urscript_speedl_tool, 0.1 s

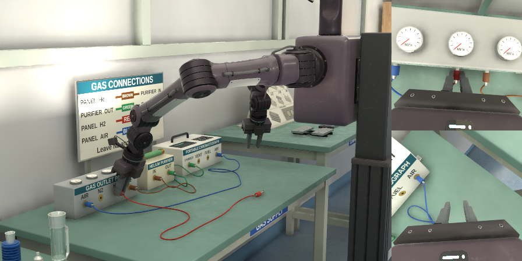R 237 469 2298, -9 91 41, 98 0 21, 31. L -250 519 1792, -35 91 21, 53 0 85, 14. Base. Camera 1307, 0 17 98, 100 0 0

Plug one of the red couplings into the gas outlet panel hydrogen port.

speedl(in_tool([0.000, 0.000, 0.000, 0.00, 0.00, 0.00]), a=5) # right
rq_move(182) # right
speedl(in_tool([-0.024, 0.001, -0.003, 0.00, -0.06, 0.01]), a=5) # left
rq_move(183) # left
set_base([0.004, 0.000, -0.01])
